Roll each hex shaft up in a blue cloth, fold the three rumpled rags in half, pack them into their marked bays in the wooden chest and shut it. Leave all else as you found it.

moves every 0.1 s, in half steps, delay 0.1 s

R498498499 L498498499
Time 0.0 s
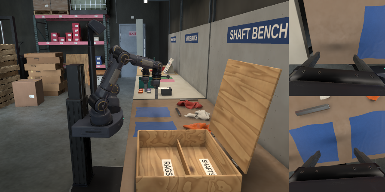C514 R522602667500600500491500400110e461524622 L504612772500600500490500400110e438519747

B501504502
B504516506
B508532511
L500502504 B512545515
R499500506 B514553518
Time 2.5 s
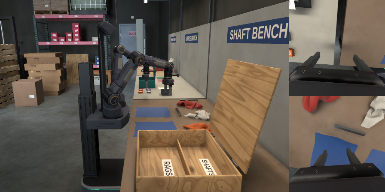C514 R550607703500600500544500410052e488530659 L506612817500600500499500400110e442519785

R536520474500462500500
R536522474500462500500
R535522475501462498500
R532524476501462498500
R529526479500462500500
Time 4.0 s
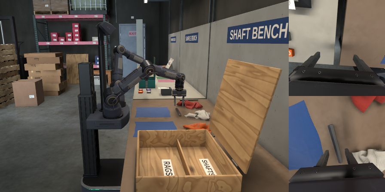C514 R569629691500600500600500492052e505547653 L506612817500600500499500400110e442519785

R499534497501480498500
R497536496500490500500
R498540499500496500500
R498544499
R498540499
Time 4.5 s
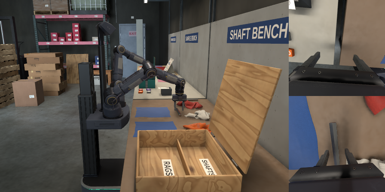C514 R569640691500600500600500502052e508551653 L506612817500600500499500400110e442519785

R498526499
hold
hold
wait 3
R497496496
hold
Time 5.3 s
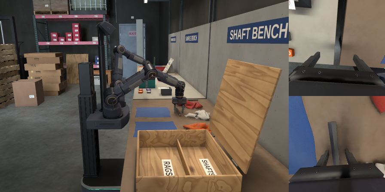C514 R569643691500600500600500501052e509552653 L506612817500600500499500400110e442519785

hold
hold
R498498499500500500460
R498498499500500500460
R498498499500500500460
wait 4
R498498499501500498460
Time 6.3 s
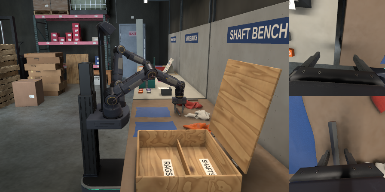C514 R569643691500600500600500501033e509552653 L506612817500600500499500400110e442519785

R498498499501500498466
R498498499500500500500
hold
hold
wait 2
R496480498
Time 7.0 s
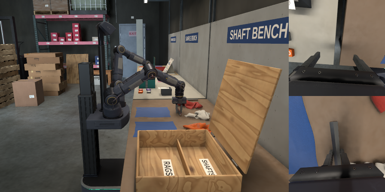C514 R569643691500600500600500501023e508552653 L506612817500600500499500400110e442519785

R494464499500502500500
R492456503
R487460504500502500500
R475466505
R460474509
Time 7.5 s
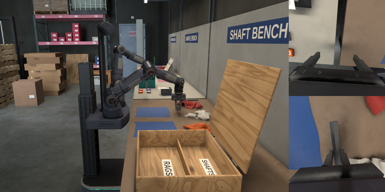C514 R566635692500600500600500500023e505547652 L506612817500600500499500400110e442519785

R440478516
R426482523
R423486523
R421490523
R424494522
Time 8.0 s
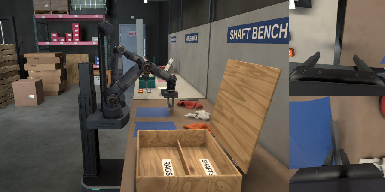C514 R549632697500600500600500500023e496537651 L506612817500600500499500400110e442519785

R426498521
R429504520
R430506518
R438510516
R446512513
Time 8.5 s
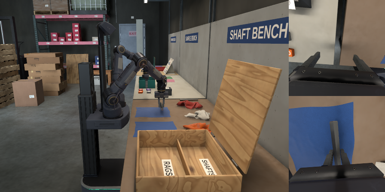C514 R531634703500600500600500500023e490531652 L506612817500600500499500400110e442519785

R464514509
R478516504
R487520503
R493522501
R496514500
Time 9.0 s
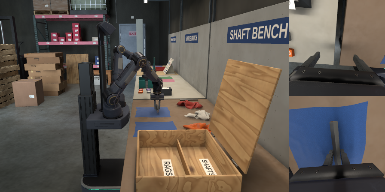C514 R525639705500600500600500500023e490532655 L506612817500600500499500400110e442519785

hold
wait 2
R498496499
R499500497
R499504497
R497506496
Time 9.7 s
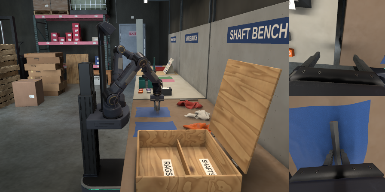C514 R525641705500600500600500500023e491532655 L506612817500600500499500400110e442519785

R496504498
R498504499
R498502499
hold
R498496499
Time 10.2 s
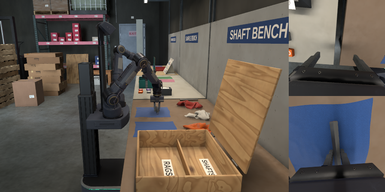C514 R525643705500600500600500500023e492533656 L506612817500600500499500400110e442519785

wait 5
R499498497501500498517
hold
R498498499500500500500
hold
R498500499
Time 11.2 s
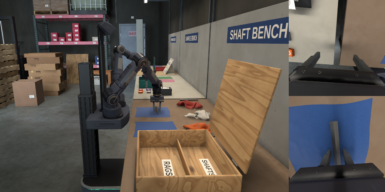C514 R525642705500600500600500500040e491533656 L506612817500600500499500400110e442519785

hold
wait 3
R499484497500500500496 L503500481500512500460
R499468497 L509502464500524500460
R498464499 L514504455501530498460
R498470499 L515504454501530498500
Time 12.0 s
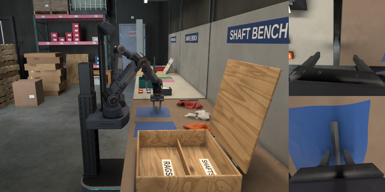C514 R525639705500600500600500500040e489531654 L507612812500600500488500401104e442519785

R499478497 L519506449500530500460
R503486495 L521508446500532500460
R505490489 L527508442500534500466
R509492487 L532508438500536500500
R513492480 L534510434500534500500
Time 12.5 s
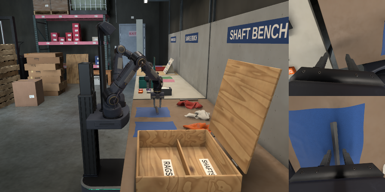C514 R526634704500600500600500500036e488530652 L513615799500600500460500408043e446520786

R515494476 L537512431500534500500
R517494475 L540512431500534500500
R518496473 L541512429498536499500
R519496472 L540514426498536499500
R518496473 L538514425501534498500
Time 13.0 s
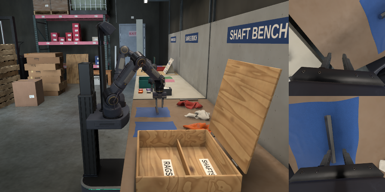C514 R531633698500600500600500500036e488530648 L524618781500600500433500426036e457522787

R517496475 L536516426501534498500
R515498479 L532516424500534500500
R516500481 L529518421500534500500
R516502481 L529520412500534500500
R516504481 L528522406500532500500
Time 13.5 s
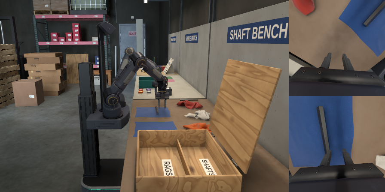C514 R536633692500600500600500500036e489531646 L533623761500600501414500450036e471526785

R519504480 L527526399498532499500
R518506482 L528526402498532499500
R517508484 L525528403498532499500
R516510486 L522528413501532498500
R513512488 L519530424501532498500
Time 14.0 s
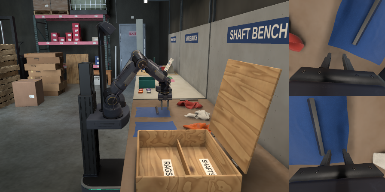C514 R541635687500600500600500500036e492533644 L540630736499600500403500477036e488533776

R509512491 L515530440500534500500
R505512494 L508528457498530499500
R504514497 L504528475498520499500
R501518498 L502528487
R499522497 L500528496
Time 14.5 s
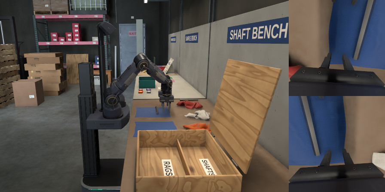C514 R543639686500600500600500500036e494535645 L544638724500600500400500501036e496539770

R499524497 L499526497
R498516499 L498516499
L498506499
hold
L498498499
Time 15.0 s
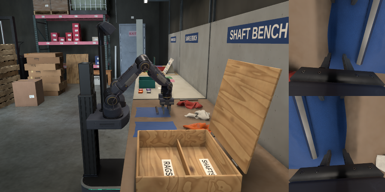C514 R543643685500600500600500500036e495537645 L544643723500600500400500500036e498541769

hold
hold
hold
L498496499
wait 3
L497500501
R498502499 L497502501
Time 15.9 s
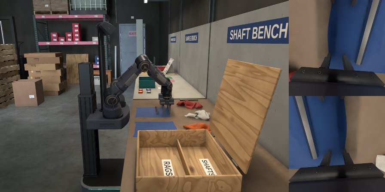C514 R543643686500600500600500500036e495537645 L544643723500600500400500500036e498541769

R498504499 L497504501
R498506499 L498506499
R497506501 L498506499
R497506501 L498504499
L497504501
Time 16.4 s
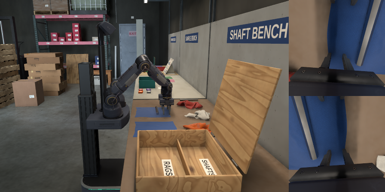C514 R543644685500600500600500500036e496537645 L544644723500600500400500500036e498541769

R498506499500500500500 L497506501
hold
hold
R497504501 L497504501
hold
hold
hold
R498504499500500500492 L497504501500500500492
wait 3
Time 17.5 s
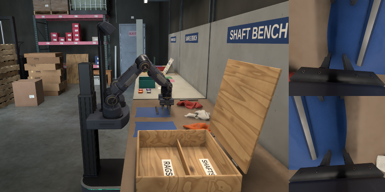C514 R543644685500600500600500500029e496537645 L544644723500600500400500500034e498541769

R497504501500500500492
L497504501502500501492
R498504499500500500492
L497504501500500500492
R496506498500500500494
